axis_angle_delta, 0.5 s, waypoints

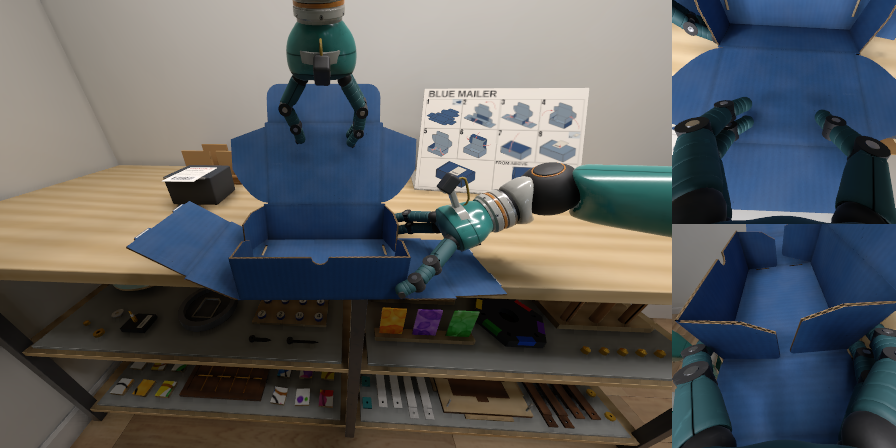R 494 -90 24, 0 88 -47, 100 -2 -4, 126, tips 0 -84 140, 12 88 137, -12 81 143. L 603 17 189, 38 -1 -93, 1 100 -1, 69, tips 0 44 145, 12 -43 147, -12 -43 146. Base. Head 0 30. Camera 199 0 246, 87 0 -50, 0 -100 0

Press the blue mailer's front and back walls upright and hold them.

right position: -0.2 0.1 -0.2; rotation: 0.15 0.04 0.99 0.3; thumb: 0.0 1.8 0.7; index: 0.0 -0.7 0.4; middle: 0.0 -2.9 0.8
left position: -8.5 6.3 0.3; rotation: -0.29 0.95 -0.05 11.9; gripper: 7.0; thumb: 0.0 0.0 0.0; index: 0.0 -0.1 0.0; middle: 0.0 0.0 0.0
base: 0.0 0.0 0.0
